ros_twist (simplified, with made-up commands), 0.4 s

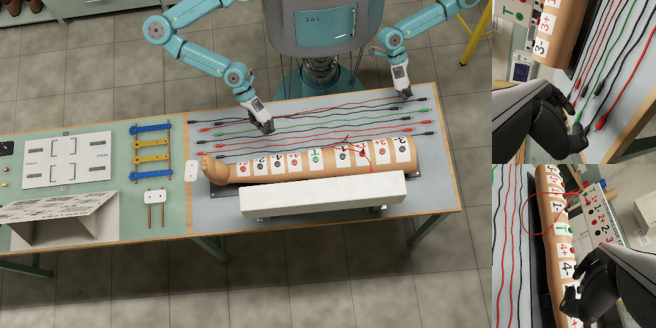R 401 -253 167, 33 -16 -93, 72 68 13, 8, tips 18 31 107, 18 63 108, 6 43 74. L 270 278 61, 3 45 -89, -100 7 0, 8, tips 18 -31 107, 18 -63 108, 7 -43 75. Base. Camera 1070 -141 1808, -32 -10 -94, 8 99 -13

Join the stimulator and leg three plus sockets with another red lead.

right_twist: {linear: {x: -0.090, y: -0.196, z: -0.079}, angular: {x: -0.13, y: 0.04, z: -0.50}}
right_gripper: {position: 0.008}
right_thumb: {thumb_x: 0.000, thumb_y: 0.000, thumb_z: 0.000}
right_index: {index_x: 0.000, index_y: 0.000, index_z: 0.000}
right_middle: {middle_x: 0.000, middle_y: 0.000, middle_z: 0.000}
left_twist: {linear: {x: 0.000, y: 0.000, z: 0.000}, angular: {x: 0.00, y: 0.00, z: 0.00}}
left_gripper: {position: 0.008}
left_thumb: {thumb_x: 0.000, thumb_y: 0.000, thumb_z: 0.000}
left_index: {index_x: 0.000, index_y: 0.000, index_z: 0.000}
left_middle: {middle_x: 0.000, middle_y: 0.000, middle_z: 0.000}
cmd_vel: {linear: {x: 0.000, y: 0.000}, angular: {z: 0.000}}
